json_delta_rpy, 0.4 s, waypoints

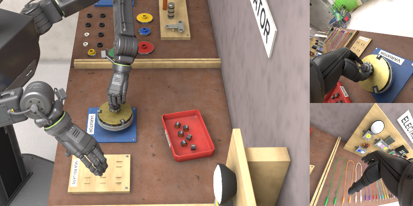R 561 -307 342, 0 0 -100, 100 0 0, 81, tips 13 -10 103, 18 89 104, 3 90 105, -11 90 102, -24 88 86. L 424 107 112, 0 3 -100, -11 99 3, 16, tips 13 -19 105, 13 -60 105, 5 -36 61, -8 -34 54, -18 -33 49. Base. Camera 979 -905 1235, -27 66 -70, 92 39 1

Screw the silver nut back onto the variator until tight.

{"right": {"position": {"x": 0.2, "y": -0.8, "z": -0.4}, "rotation": {"roll": 0.0, "pitch": -0.1, "yaw": 0.0}}, "left": {"position": {"x": -2.7, "y": -3.3, "z": 1.7}, "rotation": {"roll": -1.1, "pitch": 0.0, "yaw": 48.8}, "thumb": {"thumb_x": 0.2, "thumb_y": 0.1, "thumb_z": 0.0}, "index": {"index_x": -0.1, "index_y": 0.1, "index_z": 0.0}, "middle": {"middle_x": 0.0, "middle_y": 0.0, "middle_z": 0.4}, "ring": {"ring_x": 0.0, "ring_y": 0.0, "ring_z": 1.8}, "little": {"little_x": 0.3, "little_y": -0.1, "little_z": 0.4}}, "base": {"forward": 0.0, "left": -0.1, "turn_left": 0.0}}
